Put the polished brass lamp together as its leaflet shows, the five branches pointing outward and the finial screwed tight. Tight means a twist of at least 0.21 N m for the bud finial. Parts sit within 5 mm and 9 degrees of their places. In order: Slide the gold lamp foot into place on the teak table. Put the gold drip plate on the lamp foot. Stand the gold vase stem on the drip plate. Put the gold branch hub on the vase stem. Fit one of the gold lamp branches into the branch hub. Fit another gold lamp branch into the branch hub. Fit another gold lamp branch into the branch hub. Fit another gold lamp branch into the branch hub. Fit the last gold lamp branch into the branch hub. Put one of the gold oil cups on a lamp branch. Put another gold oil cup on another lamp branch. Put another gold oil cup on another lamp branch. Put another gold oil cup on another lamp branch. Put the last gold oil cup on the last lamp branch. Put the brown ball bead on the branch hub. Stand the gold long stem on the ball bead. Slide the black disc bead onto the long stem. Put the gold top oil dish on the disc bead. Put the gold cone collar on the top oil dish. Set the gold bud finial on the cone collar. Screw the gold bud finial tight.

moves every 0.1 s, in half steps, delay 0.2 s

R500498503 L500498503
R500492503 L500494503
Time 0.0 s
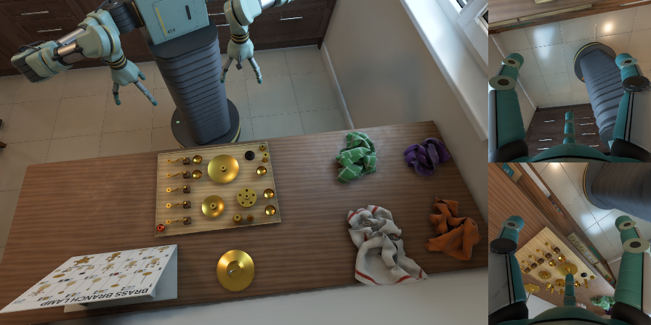C566 R396684401500600500588500547142t500418647i571541647m429541647e328644400 L496679422500600500412500453142t500582647i571459647m429459647e538631477

R500480503e504484498 L500480503e500484497
R500462503e504464498 L500462503e500466497
R502442504e504446498 L500442503e499446499
R502430504e504438498 L502430504e496438499
R502432504e504440498 L500434506e496440499
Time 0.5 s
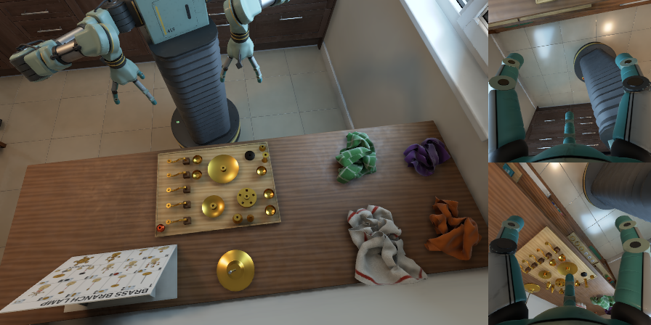C566 R396681401500600500588500547142t500418647i571541647m429541647e328640400 L496676422500600500412500453142t500582647i571459647m429459647e538627477

R500438503e504444498 L502440504e497446497
R500444503e504448498 L500446503e500448497
R500446503e503448497 L501446501e500448497
R500446503e503446497 L500446503e500448497
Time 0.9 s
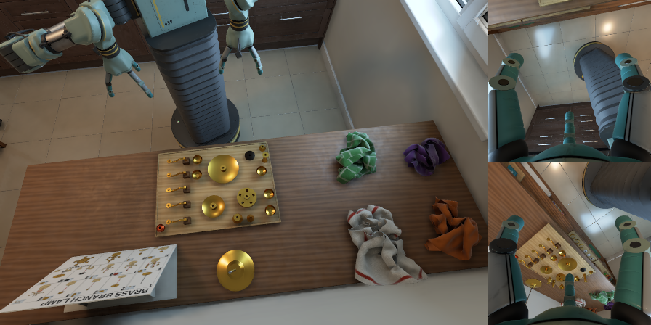C566 R396670401500600500588500547142t500418647i571541647m429541647e329630400 L496665422500600500412500453142t500582647i571459647m429459647e538617477

R500452503e501450499 L500452503e501454496
R502468504e503464497 L499468504e501468496
hold
hold
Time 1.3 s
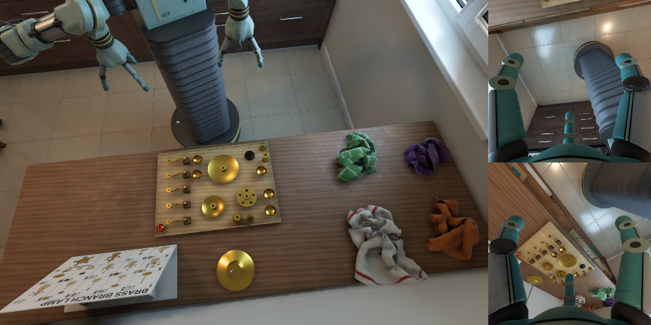C566 R396662401500600500588500547142t500418647i571541647m429541647e328622400 L496657422500600500412500453142t500582647i571459647m429459647e538609477

hold
R500496503
hold
hold
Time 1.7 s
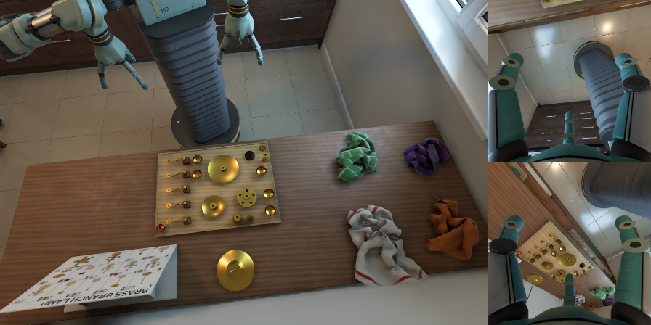C566 R396661401500600500588500547142t500418647i571541647m429541647e328621400 L496656422500600500412500453142t500582647i571459647m429459647e538609477

L502496504
B504502501
B510504504
B517507506
B523510508
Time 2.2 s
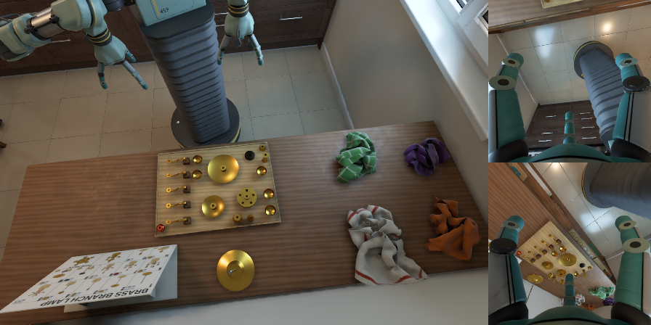C566 R396661401500600500588500547142t500418647i571541647m429541647e330621398 L496656422500600500412500453142t500582647i571459647m429459647e540608476

B529513510
B534515512
B538518514
B542520515
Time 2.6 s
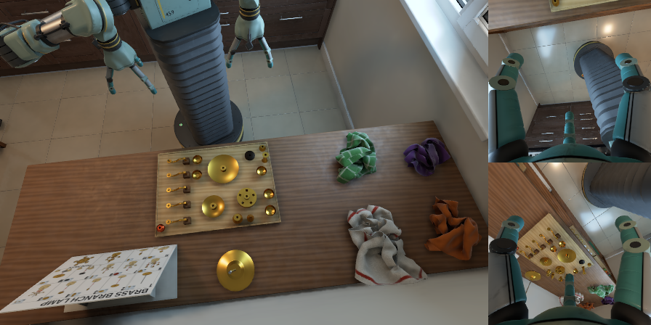C566 R409661393500600500587500549142t500418647i571541647m429541647e344621388 L508656416500600500413500451142t500582647i571459647m429459647e551609472

B546521516
B550522518
B552523519
B554524519
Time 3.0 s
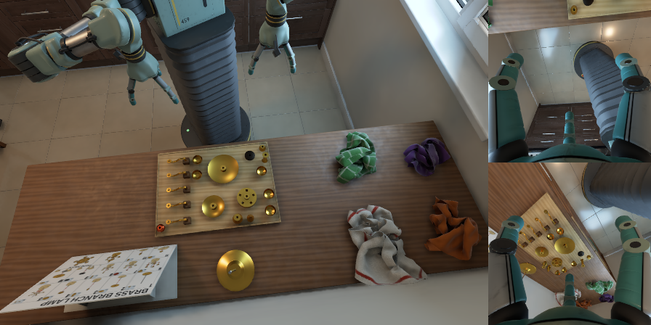C566 R430661381500600500585500553142t500418647i571541647m429541647e366621372 L528656409500600500415500447142t500582647i571459647m429459647e569609466

B554525519
B554525519
B553524519
B552523519
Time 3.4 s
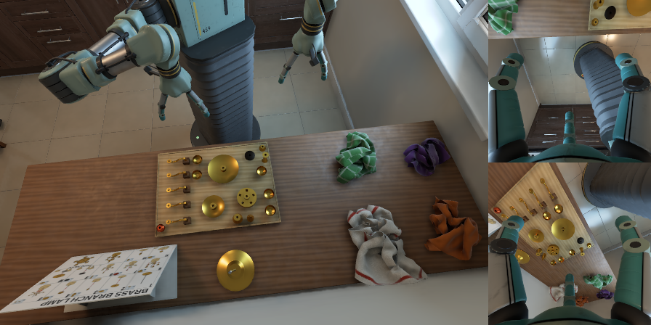C566 R457661367500600501582500558142t500418647i571541647m429541647e394621355 L554656400500600501418500442142t500582647i571459647m429459647e591609460

B549522518
B546521516
B542519515
B538517514
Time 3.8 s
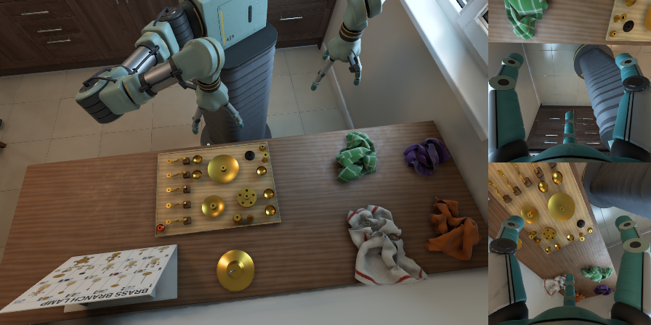C566 R483661355500600500578500562142t500418647i571541647m429541647e420621340 L578656394500600500422500438142t500582647i571459647m429459647e612608455

B533515512
B528513510
B522510508
B516507506
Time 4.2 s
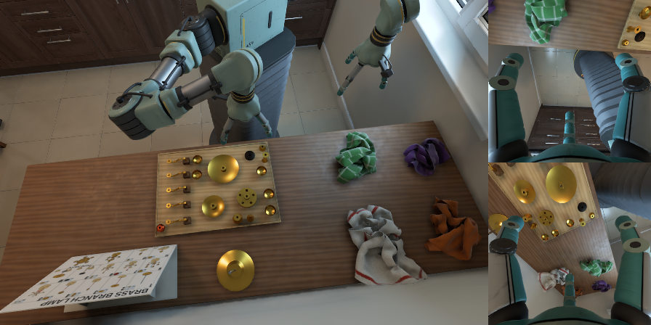C566 R503661348500600500576500565142t500418647i571541647m429541647e438621331 L596656390500600500424500435142t500582647i571459647m429459647e626608453

B510504503
hold
hold
hold
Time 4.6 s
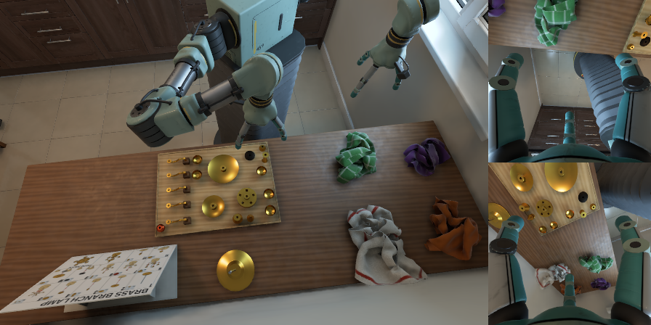C566 R511661345500600500575500566142t500418647i571541647m429541647e444621328 L603656388500600500425500434142t500582647i571459647m429459647e631608452

hold
hold
hold
hold
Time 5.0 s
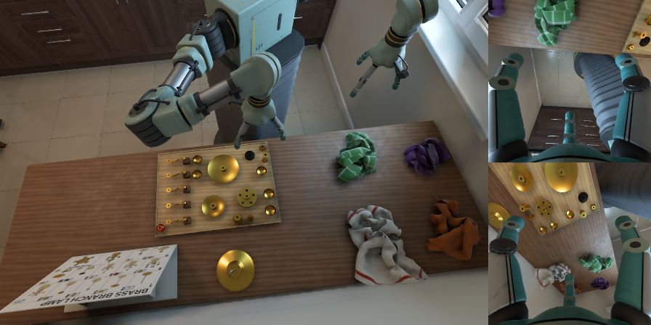C566 R509661345500600500575500566142t500418647i571541647m429541647e444621328 L602656389500600500425500434142t500582647i571459647m429459647e631608452

hold
hold
R494504495499500499500t500502500i499499500m501499500
R489512482496500496500t500510500i492495500m508495500
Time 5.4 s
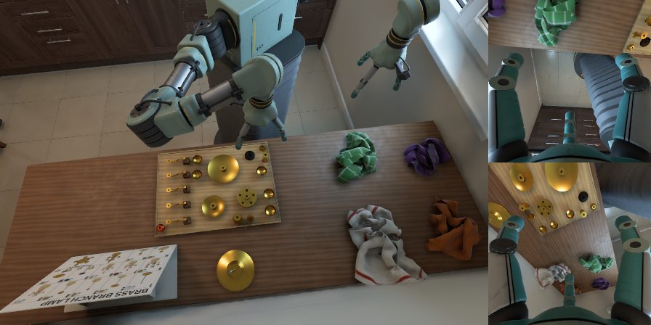C566 R510661345500600500575500566142t500418647i571541647m429541647e445621328 L603656388500600500425500434142t500582647i571459647m429459647e631608452

R481522464494500495500t500512500i490494500m510494500
R473530449490500493500t500510500i491495500m509495500
R464542432487502491500t500507499i491495499m509495499
R455552419484502488500t500506500i491495500m509495500
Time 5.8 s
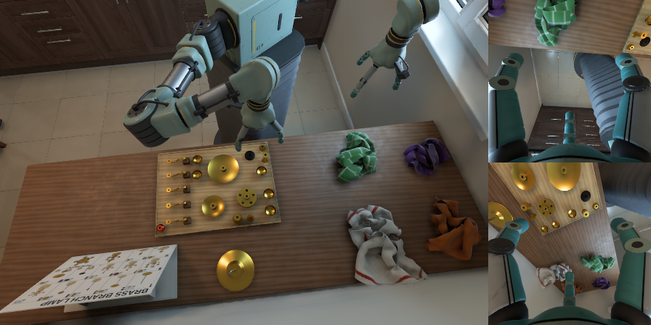C566 R508664341502600498575500566126t500429647i562535647m438535647e440624329 L602656388500600500425500434142t500582647i571459647m429459647e631608452

R449560408482502487500t500505500i490495500m509495500
R445562399481502485500t500506500i490494500m510494500
R444566395479502484500t500507500i490494500m510494500 L500498503
R444568392479502484500t500508500i490494500m510494500
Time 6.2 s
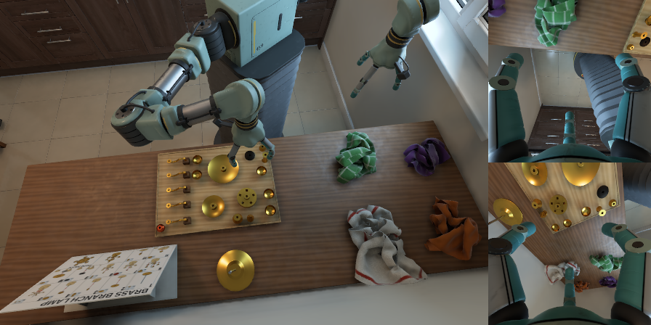C566 R502672327508599490576500565105t500437647i551530647m449530647e426630334 L602656388500600500425500434142t500582647i571459647m429459647e631608452

R444568392479500484500t500508500i490494500m510494500
R444566392479500484500t500508500i490494500m510494500
R444566395479502484500t500508500i490494500m511494500
R444566395479502484500t500509500i489494500m511494500
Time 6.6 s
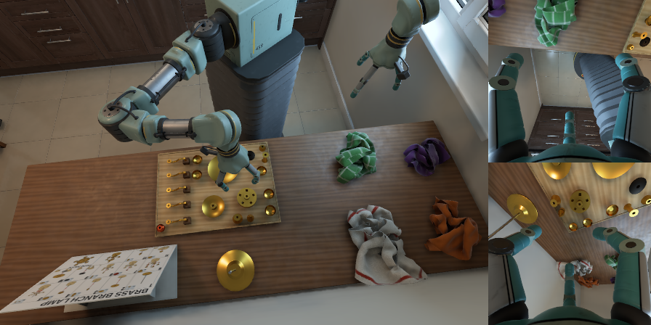C566 R493684309517597480576500565080t500446647i539522647m461522647e414636341 L602656388500600500425500434142t500582647i571459647m429459647e631609452

R444568392478502483500t500512500i495497500m505497500
R444568392478502483500t500512500i495497500m505497500
R447568392479502484500t500512500i497498500
R449568395481502483500t500502500i495497499m505497499
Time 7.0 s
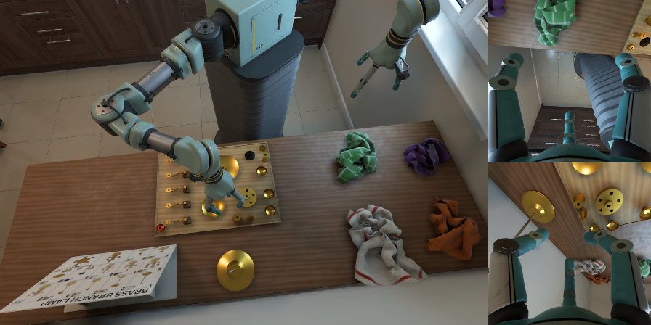C566 R484695291525592470576500565056t500459647i529517647m471517647e408638346 L602656388500600500425500434142t500582647i571459647m429459647e631609452

R463572401484502485500t500509497i486492495m514492495
R477574409485502487500t500503499i497499499m503498499
R496574418488502492500t500509498i493496497m507496497
R511574429491500495500t500500501i507504502m493504502e557530458
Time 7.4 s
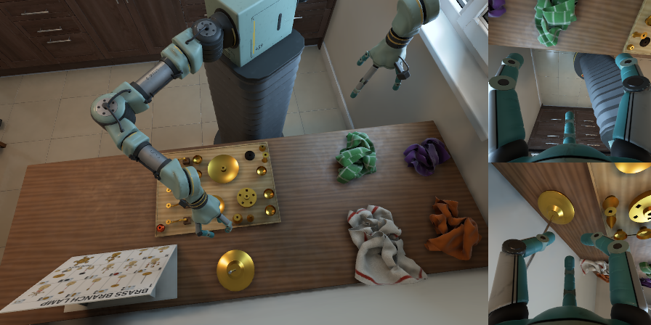C566 R476707274533586461577500564035t500469645i520511645m480511645e410640346 L602656388500600500425500434142t500582647i571459647m429459647e631609452

R523568442e563528457
R527560455497500497500e562528462
R524544468t500499501m497502501e551524471
R519532479e541520475
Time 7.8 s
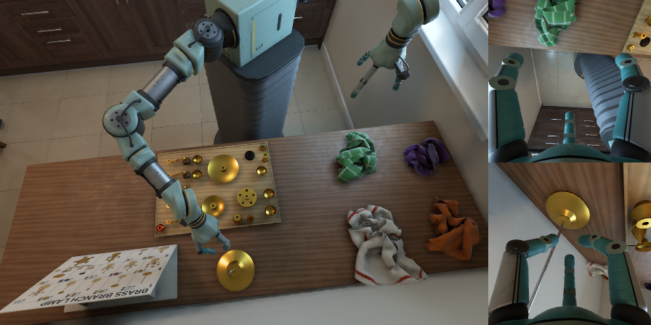C566 R478719262535583458577500564040t500471646i524514646m476514646e418645339 L602656388500600500425500434142t500582647i571459647m429459647e631608452

R511518491
hold
hold
hold
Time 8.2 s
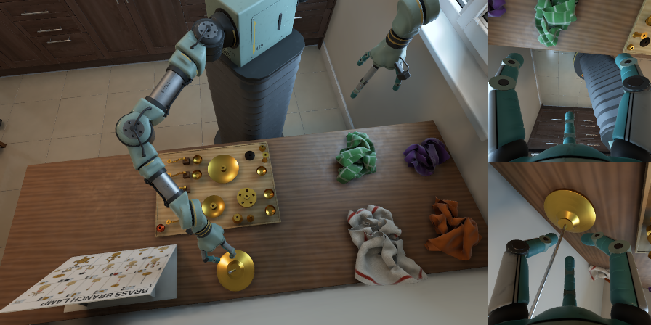C566 R481725258536583457577500564043t500470647i525515646m474515646e423647337 L602656388500600500425500434142t500582647i571459647m429459647e631609452

hold
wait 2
R502494504
R502492507
hold
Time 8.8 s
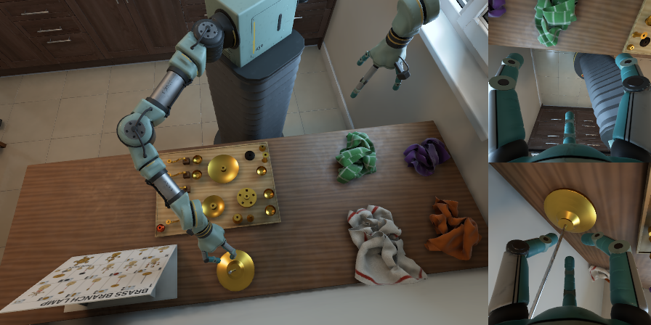C566 R481725258536583457577500564043t500470647i525515646m474515646e423647337 L602656388500600500425500434142t500582647i571459647m429459647e631609452

hold
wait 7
R504504498
R510514492
R516528482
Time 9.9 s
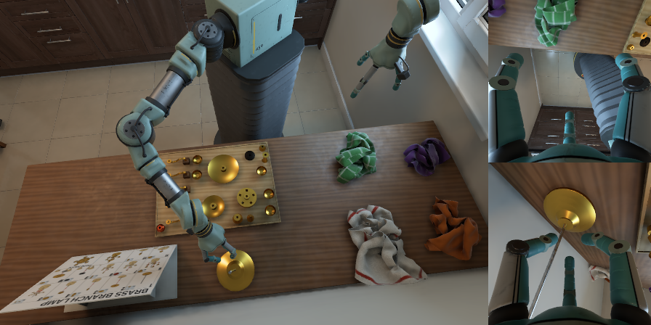C566 R481725258536583457577500564043t500470647i525515646m474515646e423647337 L602656388500600500425500434142t500582647i571459647m429459647e631609452

R521540476
R527548470
R530550467
R530544467497500500500
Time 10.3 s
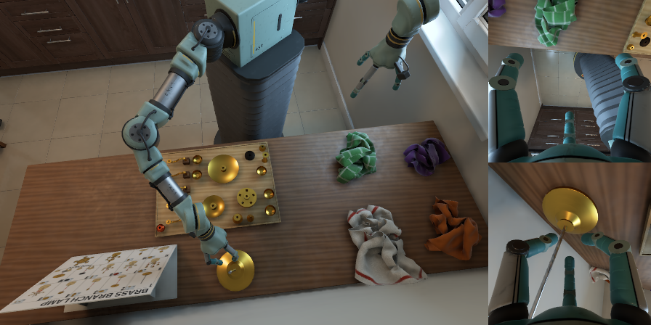C566 R483730255536583457577500564043t500470647i525515646m474515646e429651334 L602656388500600500425500434142t500582647i571459647m429459647e631609452

R527536470
R523524472
R519518474
R509510481
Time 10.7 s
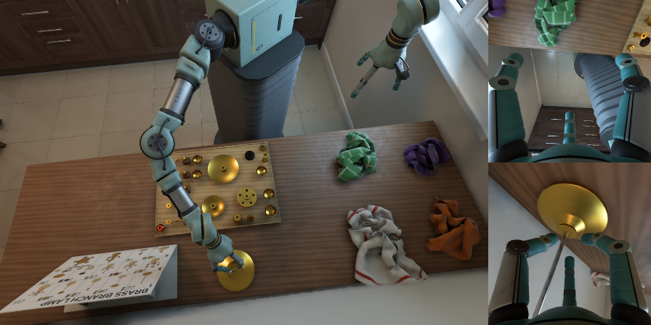C566 R488737249536583457577500564043t500470647i525515646m474515646e438657331 L602656388500600500425500434142t500582647i571459647m429459647e631609452

R499504489
hold
R497496500
hold
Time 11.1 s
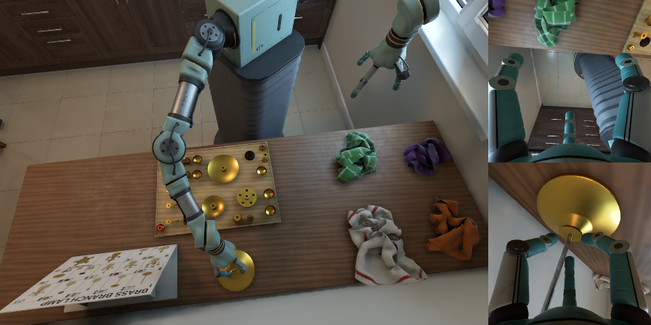C566 R489740245536583457577500564043t500470647i525515646m474515646e443660330 L603656388500600500425500434142t500582647i571459647m429459647e631609452

hold
hold
Rt500505500i501500500m504498500
hold
Rt500505500m504498500
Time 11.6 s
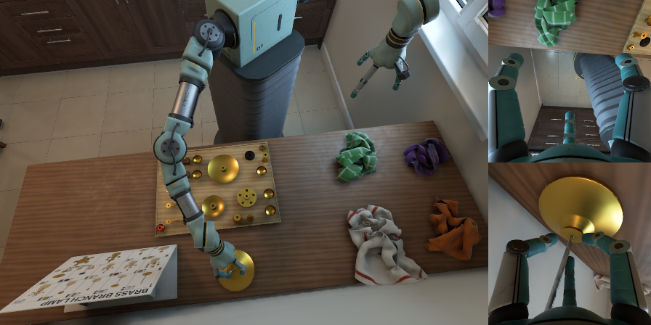C566 R489740245536583457577500564043t500471647i526515646m475514646e443660330 L602656388500600500425500434142t500582647i571459647m429459647e631609452

Rt500505500m504498500
Rt500505500m504498500
Rt500505500m504498500
Rt500505500m504497500
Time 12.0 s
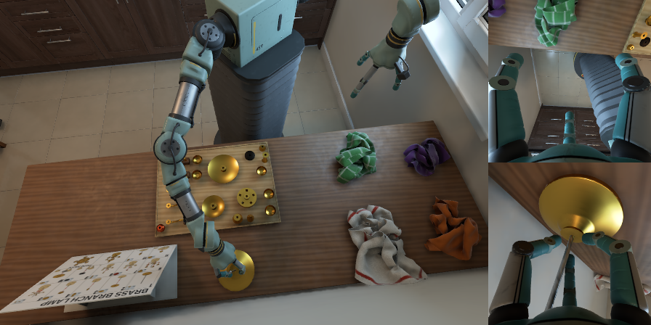C566 R489740245536583457577500564034t500478647i527515646m480512646e443660330 L602656388500600500425500434142t500582647i571459647m429459647e631609452

Rt500505500m504497500
Rt500505500m504497500
Rt500505500m504498500
Rt500505500m504498500
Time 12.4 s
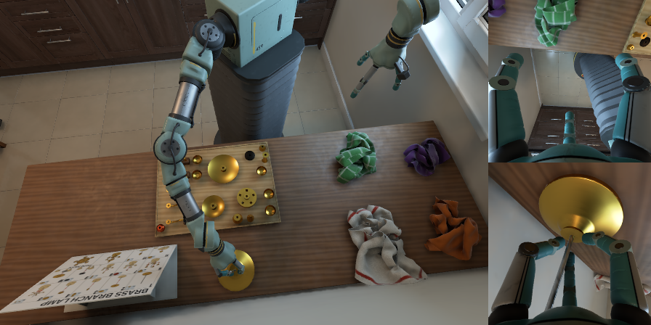C566 R489740245536583457577500564027t500485647i527515646m485509647e443660330 L602656388500600500425500434142t500582647i571459647m429459647e631609452

Rt500505500m504498500
Rt500501500m504497500
Rm505497500
Rm505497500
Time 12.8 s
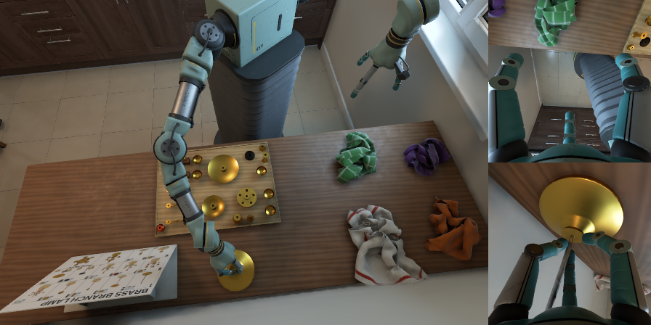C566 R489740245536583457577500564021t500489647i527515646m489506647e443660330 L602656388500600500425500434142t500582647i571459647m429459647e631609452

Rt500505498i496498499m504498498
Rt500511495i489494497m510494493
Rt500513493i486492495m512493491
Rt500514492i483490493m515491489
Rt500516491i481488491m518489487
Rt500516491i480487490m519488486
hold
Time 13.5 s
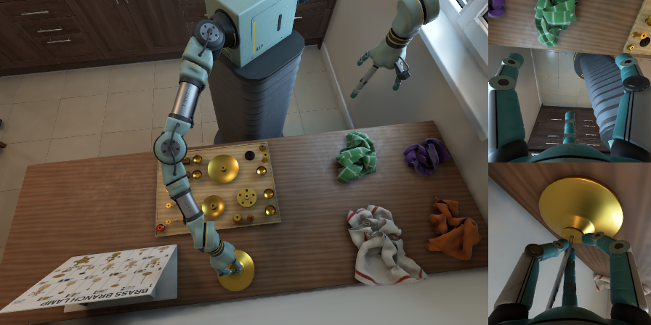C566 R489740245535583457577500564017t500490646i526515646m492505646e443660330 L602656388500600500425500434142t500582647i571459647m429459647e631609452

Rt500518489i477485488m521487483
Rt500521487i474484486m523486481
Rt500523486i472482484m525484479
R498494511
R495494520t500522486
R491494527
R489492536
R488492540
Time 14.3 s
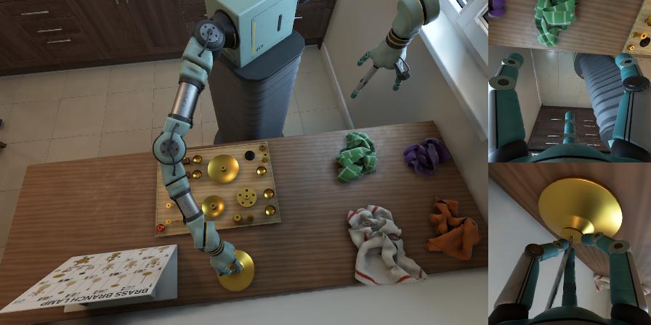C566 R489740246536583457577500564016t500490646i525514646m492505646e442659330 L603656388500600501425500434142t500582647i571459647m429459647e631609452

R486492542m527484478
R488494543i487494493m523480478
R490496534t500518489i489497495m519484483
R492500530
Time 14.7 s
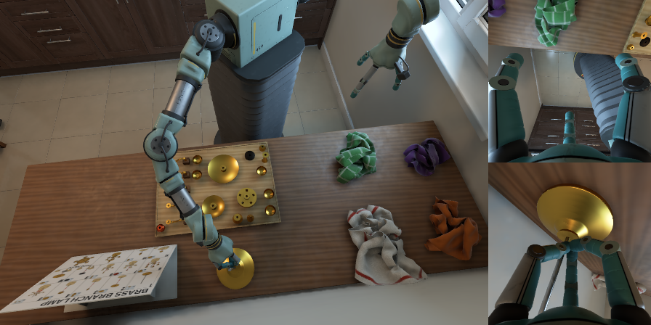C566 R487739251536583456577500564000t500496643i510502638m500505642e435657332 L602656389500600500425500434142t500582647i571459647m429459647e631609452

R493500526t500499503i506508508m495496504
Rt500499503m495495504
Ri504506507
R500494508i499501503
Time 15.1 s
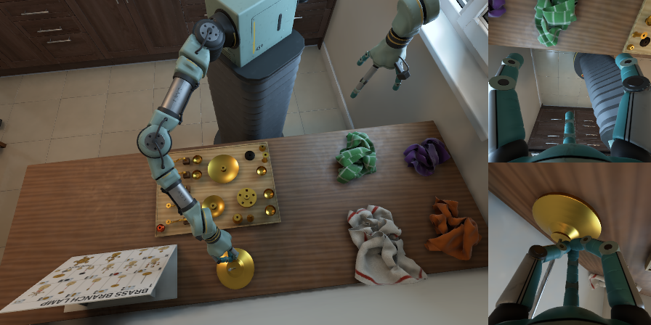C566 R485740255536583456577500564003t500493647i514507644m498506646e432655333 L603656388500600500425500434142t500582647i571459647m429459647e631609452

Rt500503499i497498500
Ri495497500
Rt500499499i498499500m495499500
Rt500492499i496498500m494499500
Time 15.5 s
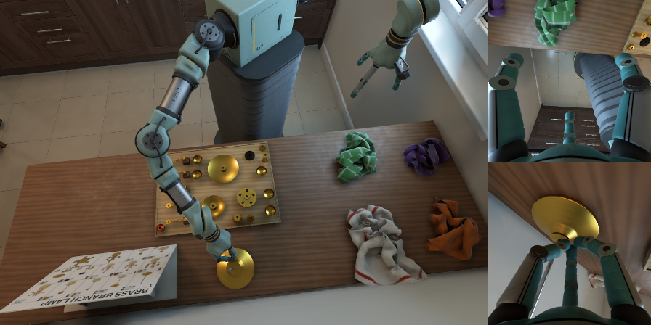C566 R485740256536583456577500564003t500493648i513507647m498505647e431655333 L602656388500600500425500434142t500582647i571459647m429459647e631609452

Rt500493498
Rt500489501m497500500
Rt500485503
Rt500484503
